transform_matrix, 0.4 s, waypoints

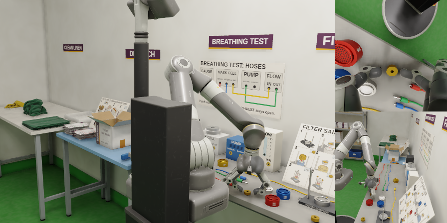R 387 4 16, 3 5 -100, -52 85 3, 42, tips 0 -34 158, 30 119 162, 0 32 160, -30 120 161. Base. Camera -683 -779 616, 61 77 -19, 78 -62 1
matrix: -0.854 -0.520 0.035 0.387 -0.518 0.854 0.050 0.004 -0.056 0.025 -0.998 0.016; gripper: 0.042; thumb: 0.000 -0.034 0.158; index: 0.030 0.119 0.162; middle: 0.000 0.032 0.160; ring: -0.030 0.120 0.161
base: 0.000 0.000 0.000

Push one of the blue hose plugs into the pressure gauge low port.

matrix: -0.790 -0.589 0.167 0.421 -0.597 0.803 0.008 -0.027 -0.139 -0.093 -0.986 0.107; gripper: 0.026; thumb: 0.000 -0.027 0.158; index: 0.030 0.125 0.157; middle: 0.000 0.022 0.160; ring: -0.030 0.124 0.157
